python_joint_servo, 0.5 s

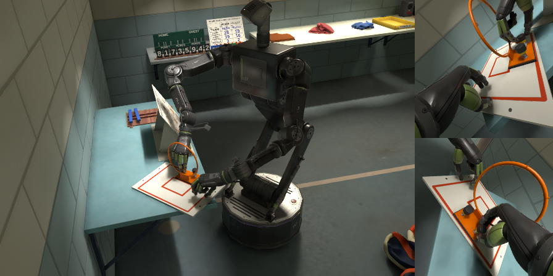R joints 81 26 -111 88 41 -40 59, 557 -49 768, 9 -4 -100, 85 52 6, 21, tips 15 31 124, 24 65 126, 6 68 126, -10 40 66, -22 39 59. L joints 39 21 -31 55 88 -45 -67, 631 137 739, 26 -32 -91, -57 71 -41, 30, tips 15 -24 124, 24 -69 125, 6 -70 125, -10 -40 66, -22 -39 59. Torso joints 380. Base. Camera 1428 1037 1724, -59 -62 -51, -70 71 -6
right.servo_j([1.409, 0.449, -1.932, 1.531, 0.716, -0.690, 1.025])
right.gripper.move(0.021)
right.move_thumb(0.015, 0.031, 0.124)
right.move_index(0.024, 0.065, 0.126)
right.move_middle(0.006, 0.068, 0.126)
right.move_ring(-0.010, 0.040, 0.066)
right.move_little(-0.022, 0.039, 0.059)
left.servo_j([0.689, 0.370, -0.540, 0.952, 1.541, -0.784, -1.162])
left.gripper.move(0.030)
left.move_thumb(0.015, -0.024, 0.124)
left.move_index(0.024, -0.069, 0.125)
left.move_middle(0.006, -0.070, 0.125)
left.move_ring(-0.010, -0.040, 0.066)
left.move_little(-0.022, -0.039, 0.059)
torso.move(0.380)
base.move(0.000, 0.000, 0.000)

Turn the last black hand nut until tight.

right.servo_j([1.250, 0.225, -1.737, 1.427, 0.547, -1.465, 1.857])
right.gripper.move(0.018)
right.move_thumb(0.015, 0.033, 0.123)
right.move_index(0.024, 0.066, 0.126)
right.move_middle(0.006, 0.068, 0.125)
left.servo_j([0.682, 0.361, -0.535, 0.928, 1.551, -0.783, -1.194])
left.gripper.move(0.042)
left.move_thumb(0.014, -0.012, 0.126)
left.move_little(-0.021, -0.039, 0.060)
